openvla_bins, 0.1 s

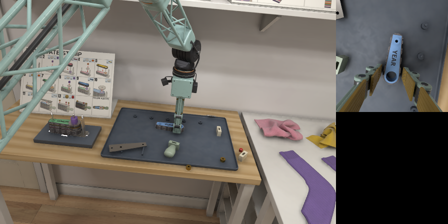R 43 54 1097, -8 85 52, 11 -51 85, 56. Base. Camera 644, 8 -85 -52

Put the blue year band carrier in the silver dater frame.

128 128 128 128 128 128 44 128 128 128
